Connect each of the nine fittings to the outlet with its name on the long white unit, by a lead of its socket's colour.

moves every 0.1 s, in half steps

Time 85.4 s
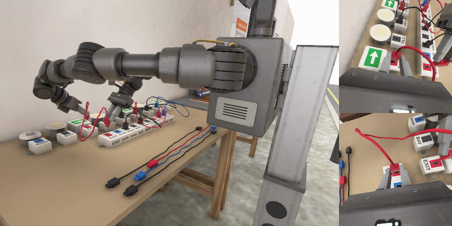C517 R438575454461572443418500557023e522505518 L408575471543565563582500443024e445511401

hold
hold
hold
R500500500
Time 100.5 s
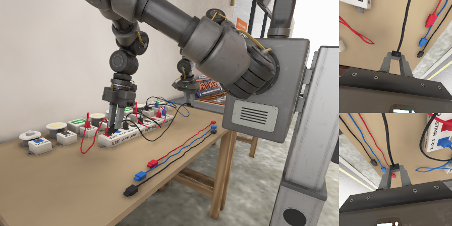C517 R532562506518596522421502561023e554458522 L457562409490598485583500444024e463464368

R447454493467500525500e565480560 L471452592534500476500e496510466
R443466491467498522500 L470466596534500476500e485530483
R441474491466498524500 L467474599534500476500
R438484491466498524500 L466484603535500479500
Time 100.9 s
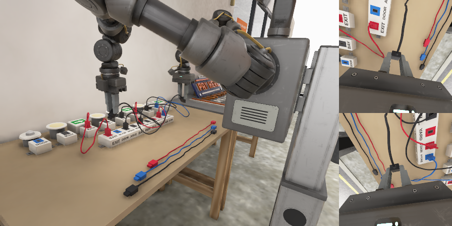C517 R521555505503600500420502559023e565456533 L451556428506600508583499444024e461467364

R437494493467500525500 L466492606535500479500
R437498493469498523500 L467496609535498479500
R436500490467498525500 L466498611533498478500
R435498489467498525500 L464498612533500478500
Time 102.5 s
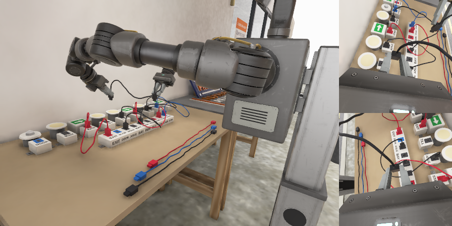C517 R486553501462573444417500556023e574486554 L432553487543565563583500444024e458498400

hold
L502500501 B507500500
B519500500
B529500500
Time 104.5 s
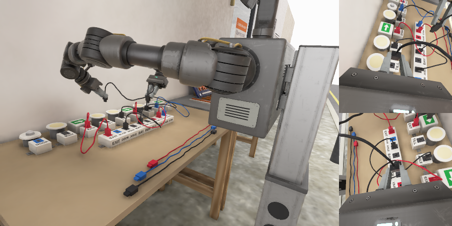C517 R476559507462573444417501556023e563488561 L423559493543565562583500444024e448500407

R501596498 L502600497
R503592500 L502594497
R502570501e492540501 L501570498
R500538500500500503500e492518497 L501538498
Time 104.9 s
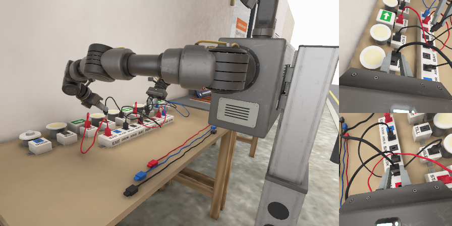C517 R476576507462573444417501556023e561499562 L423576493543565562583500444024e449511409

Re495502496
L501500498
hold
hold
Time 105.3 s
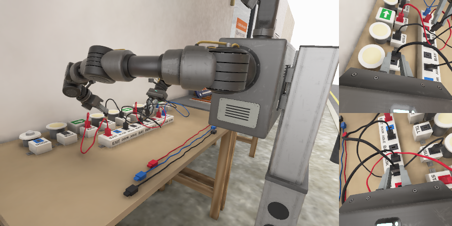C517 R477576507461573444417500556023e561499561 L423576493543565563583500444024e449513409

hold
hold
R499498502 L497498500
hold
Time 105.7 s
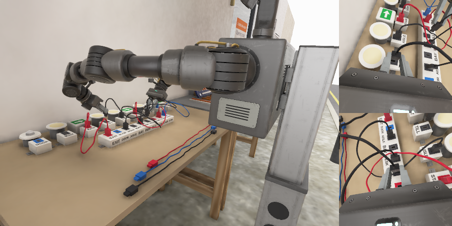C517 R476576507461573444417500556023e561499561 L423576493543565563583500444024e449513409

hold
hold
R501514498 L503514500
R501528498500498497500 L504528501
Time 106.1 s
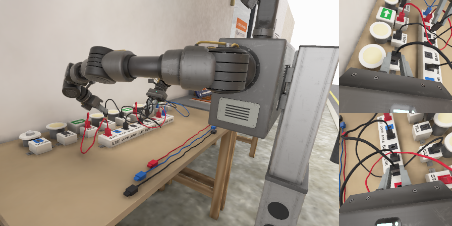C517 R476577508461573444417500556023e560500561 L423577493543565563583500444024e449513410

R501536498 L504536501
R500532500 L502532501
R500526500 L500524500
R501520498 L501520498
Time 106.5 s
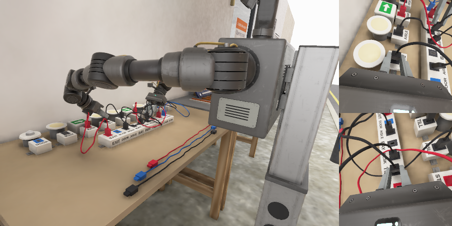C517 R476583507463573442417501555023e559504561 L423584493543565563583500444024e450518412

R502524501 L500518500
R499530504 L499524502500500500500
R498526506 L502524501
hold
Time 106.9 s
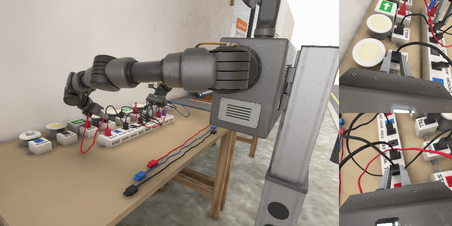C517 R477583507462572441417501555023e559506561 L423585493542565564583502444024e451520412

hold
hold
R498512506
R498500506504502498500
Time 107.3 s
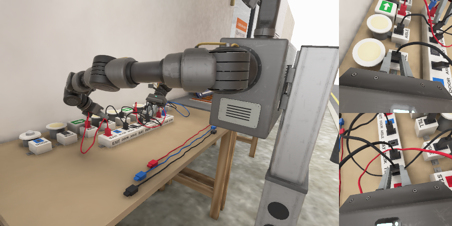C517 R477583507462572442417501555023e559506561 L423585493542564564583501444024e451520412

R498496506503502500500
R499494504498500503500
R499494502493500505500
R497498500492500504500
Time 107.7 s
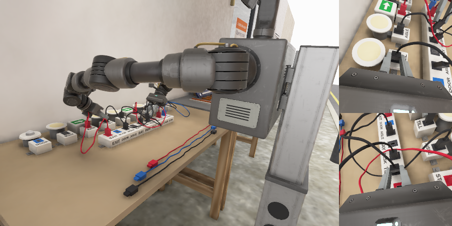C517 R477582507460570441417500556023e560506562 L423586493543565563583501444024e451520412

R497504500492500504500
R497510500
R500520500
R500526500
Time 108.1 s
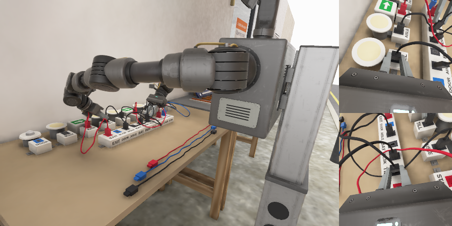C517 R476584507459568439417500556023e561508562 L423586493543565563583501444024e451520412

R500526500500500500500
hold
hold
hold
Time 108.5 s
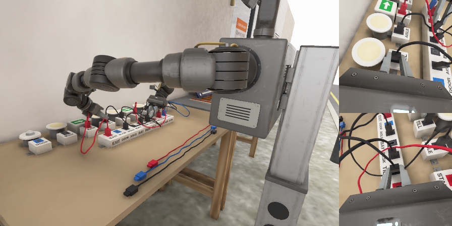C517 R477585508458567439417500556023e562510563 L423586493542565563583501444024e451520412

R500526497 L503518502
R498536496502498497500 L503526502497500500500
R498538496
L502526504496502499500
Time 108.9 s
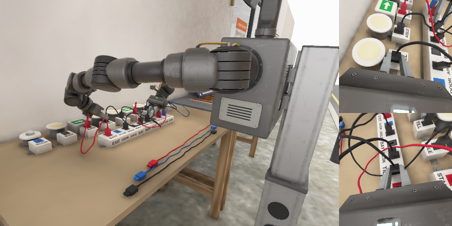C517 R477585508457567439418498557023e562511563 L423586493541565564583502444024e451521412

hold
hold
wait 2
R498536496
hold
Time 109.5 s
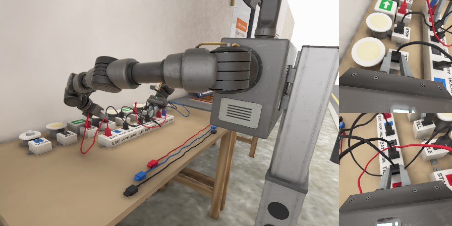C517 R477585508457567439418499557023e562511563 L423587493542565564583502444024e451521413

hold
hold
R498532499498498496500
R500528500496498499500
R502524501493498499500
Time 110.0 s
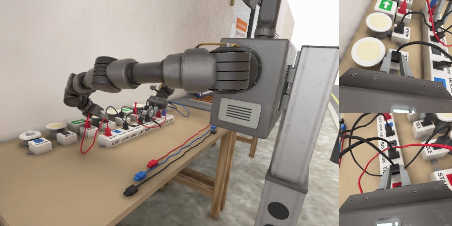C517 R477585508456565438418499557023e563512563 L423587493542565564583502444024e451521413

R503522502493496502500
R502520504
R502520504496498499500 L502522501
hold
hold
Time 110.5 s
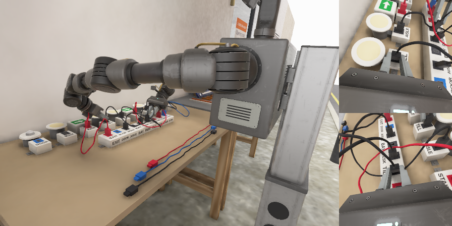C517 R477585508456563436417499556023e564513564 L423587493542564564583502444024e451521413

R502520504494498501500
R503520505490498503500
R503520505489498504500
R505522507490500503500
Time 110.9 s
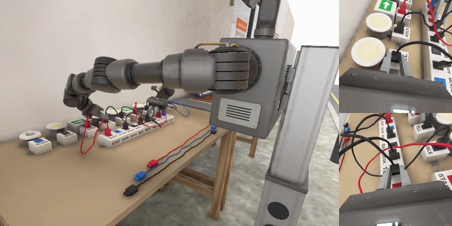C517 R477585508455561434417499556023e565515564 L423587493542564564583502444024e451521413

hold
R505522507489500504500
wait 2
R503522505494500501500
R503522505497500498500e498506499
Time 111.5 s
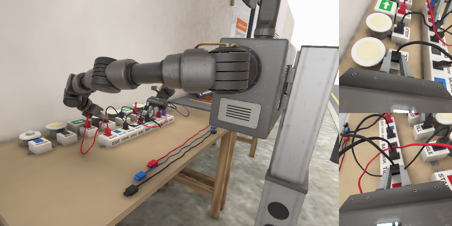C517 R477585508455561434417499556023e565515564 L423587493542564564583502444024e451521413

R502520504501500496500
R502520504505500494500
R500520503507500491500
R500520503512500489500
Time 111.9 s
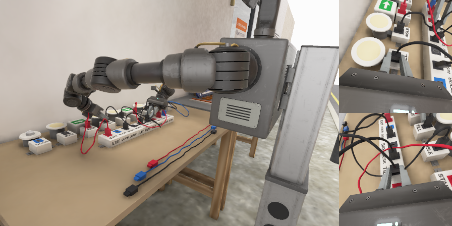C517 R477585508456562435417499556023e564513564 L423587493542564564583501444024e451521413

R502520501513500487500
R502520501514500488500
R500520503513500487500
R500520503513500487500
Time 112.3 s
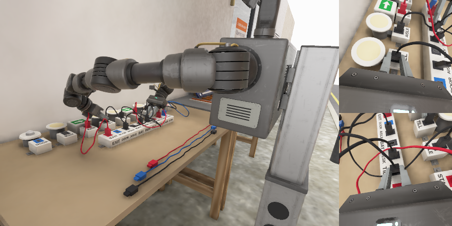C517 R476585507459569440417499556023e561509562 L423587493542564564583501444024e451521413

R500520503513500487500
R500520503514500488500
hold
hold
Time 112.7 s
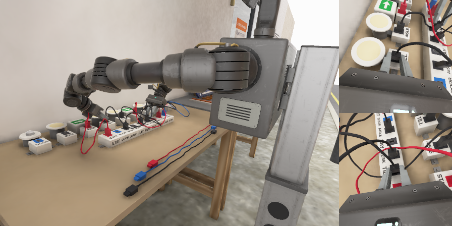C517 R476585507461573444417499556023e558506560 L423587493542564564583501444024e452521413

hold
R500518503507500491500
R500518503512500489500
R499518502513500487500
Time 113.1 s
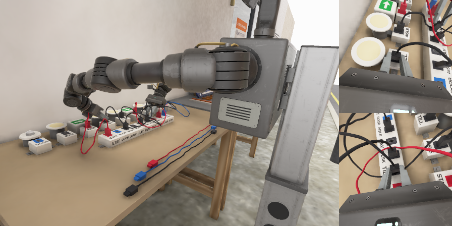C517 R476585507462574445417499556023e558506560 L423587493542564564583501444024e452521413

R500518500514500488500
hold
hold
hold
R498518499509498492500
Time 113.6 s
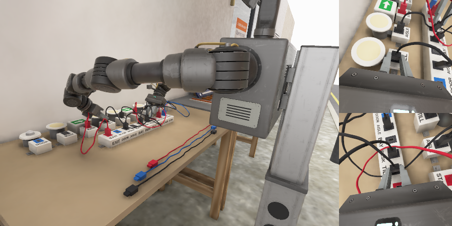C517 R476585507464577448417499556023e556504559 L423587493542565563583501444024e451521413

R497518498512498489500
R497518498514500488500
R495518496514500488500
hold
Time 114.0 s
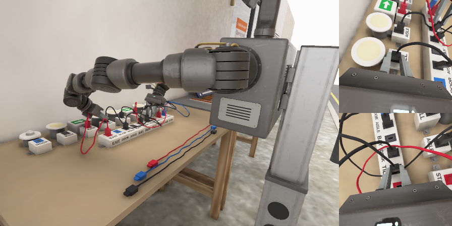C517 R476585507467581452417499556023e554501557 L423587493542565563583501444024e452521413

hold
hold
R495520496509498492500
R494520495510498490500
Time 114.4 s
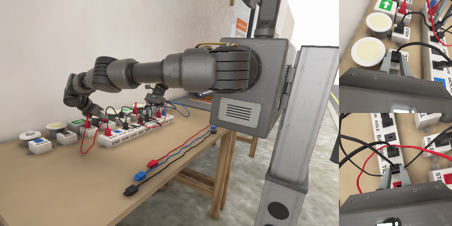C517 R476585507468583454417499556023e553500556 L423587493542565563583501444024e452521413

R495520493514500488500
R493520492513500490500
hold
hold
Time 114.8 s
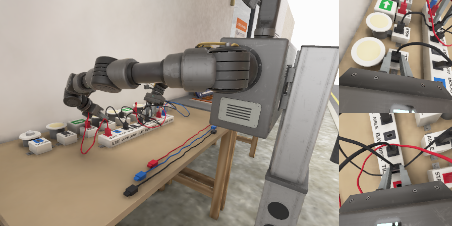C517 R476585507471586458417499556023e550498554 L423587493542565563583501444024e452521413

R492520491509498492500
R492520491510498490500
R490520490512498489500
R490520490510500490500e466486465
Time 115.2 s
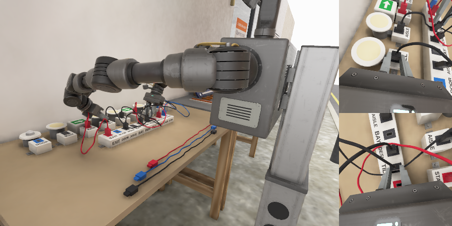C517 R476585507473588461417500556023e548497552 L423587493542565563583501444024e452521413

R490520490509500492500e473492473
Re479502481
hold
hold
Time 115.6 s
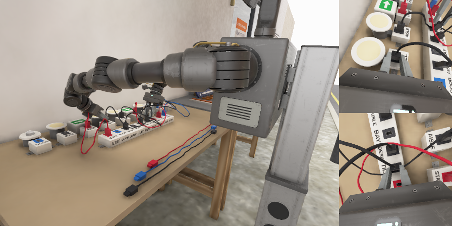C517 R476585507475590463417500556023e547495550 L423587493542565563583501444024e452521413

hold
R489508488
R489498488
R490496487
hold
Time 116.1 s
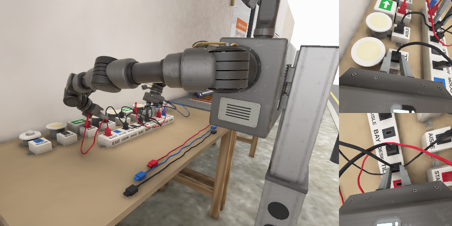C517 R476585507476590464417500556023e546494550 L423587493543565563582501443024e451521413

hold
R495498493 L502510501
R500496500 L502500501498500499500
R502488501 L502498501
R502476501
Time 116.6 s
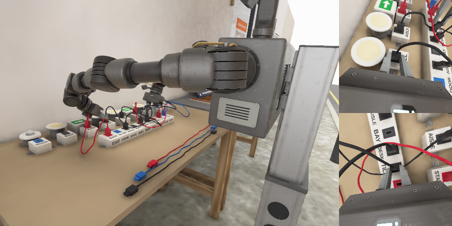C517 R476585507476590464417500556023e547494550 L423587493543565563582500443024e451520413

R500468497
R495460493
R490462484 L502498501
R484466475
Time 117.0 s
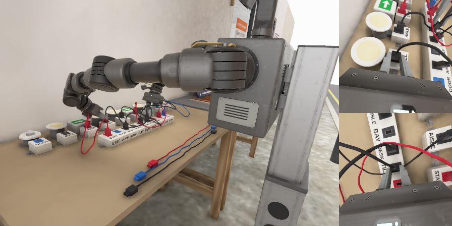C517 R476585507478591465417501556023e546493549 L423587493544565562582499443024e451520413

R479472468 L503498502
R476476463 L503498502
R474478462 L503498502
L503498502
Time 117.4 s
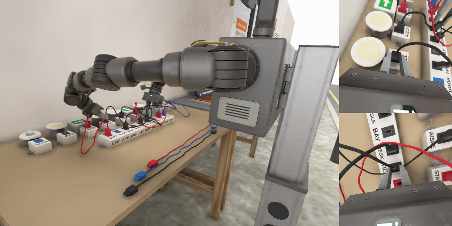C517 R476585507479592467417501556023e544493547 L423587493543567561582499443024e451520413

R476478460 L503498502
L502498501
hold
L503498500
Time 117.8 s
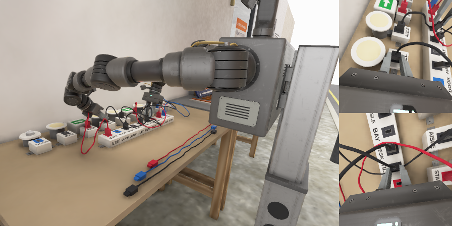C517 R476585507479592467417501556023e544493547 L423587493543566561583499443024e451520413

hold
L503498500
hold
R477482464
R484486475e503498502 L503498500
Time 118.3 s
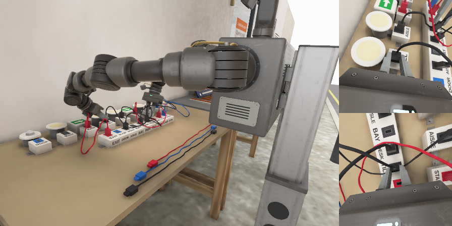C517 R476585507479592467417502556023e544493547 L423587493542566562583499444024e451520412

R491492485 L502498501
R498496496495498506500
R500500500 L503498500503500500500
L501498498
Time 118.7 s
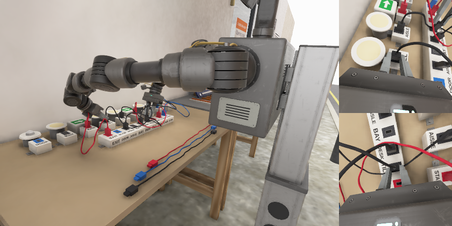C517 R476585507478591466417501556023e545492548 L423587493543565563583500444024e451520413

R500500500498500503500 L502498501
R500500500
hold
R500498500
R500492500
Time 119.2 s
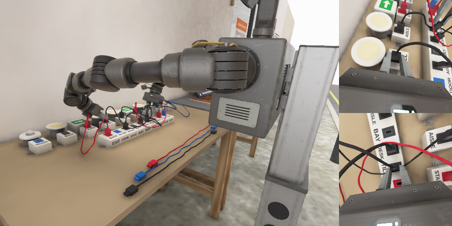C517 R476585507477591465417501556023e546493549 L423587493542565563583500444024e451520413

R500482500
R500474500
R502470501
R504478501 L503498502
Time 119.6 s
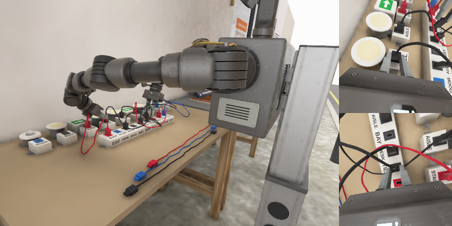C517 R476581507477591465417500556023e547491550 L423587493543566562583500444024e451520413

R502480501 L502498501
R500486500
hold
hold
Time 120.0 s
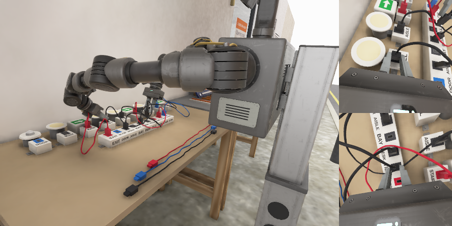C517 R476578507477591465417501556023e547489550 L423587493543565562583500444024e451520413

hold
hold
hold
R503500500
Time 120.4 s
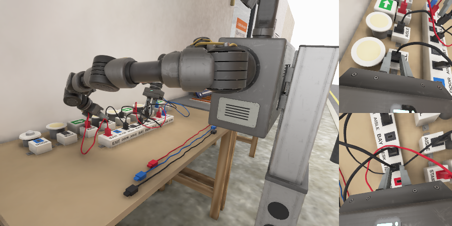C517 R476578507477591465417501556023e547489549 L423587493543565562583500444024e451520413

hold
hold
hold
R491502485495500503500
R483506473492500507500
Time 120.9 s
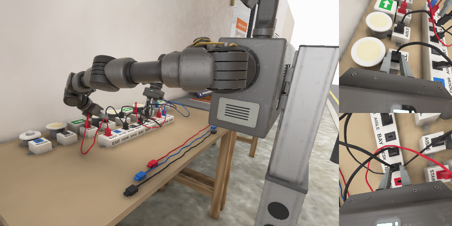C517 R476579506476590464417501556023e547489550 L423587493543565562583500444024e451520413

R486518476
R495526491498500503500
R503522505
R510510516
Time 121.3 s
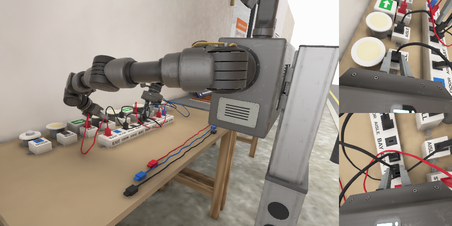C517 R474582503474589462417500556023e546494550 L423587493543565562583500444024e451520413

R517502521
R517500521
Re509494507
R503498505
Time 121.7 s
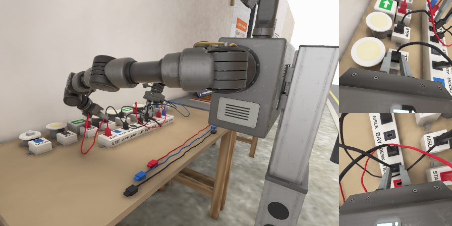C517 R476583507474589462417500556023e549494552 L423587493543565562583500444024e451520413

hold
hold
hold
hold
R502506501
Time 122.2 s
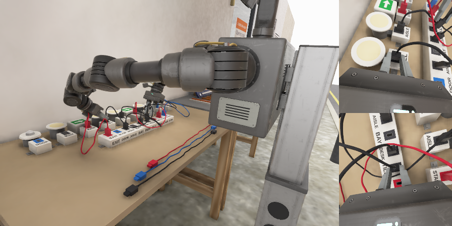C517 R476583507474589462417500556023e549493552 L423587493543565562583500444024e451520413

R502512501
R502520501
R501522498
R500522500
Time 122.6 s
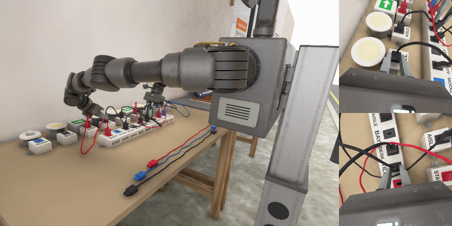C517 R477585508474588461417500556023e549495552 L423587493542566563583500444024e451520413

R500516500
hold
hold
R500526500 L502512501
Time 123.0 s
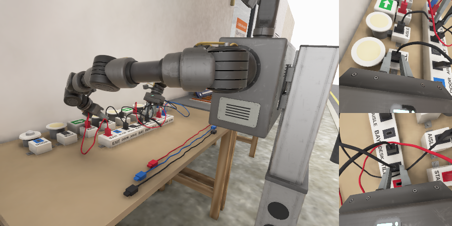C517 R477585508474588461417500556023e549496552 L423587493542566563583501444024e451520413

R500534500504500498500 L502524501498500499500
R500536500 L503526502
hold
hold
